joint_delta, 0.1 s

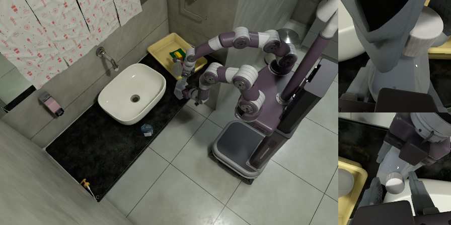R joints -38 48 18 56 1 47 -166, 507 163 204, 14 12 -98, -40 91 6, 46. L joints 5 26 75 75 -17 -58 -9, 525 175 104, 86 -18 -47, -28 -95 -16, 60. Torso joints 716. Camera -66 916 1442, 35 -35 -87, -78 -63 -6

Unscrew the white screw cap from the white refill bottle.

R498470502519495505510500 L500498501502500498499491
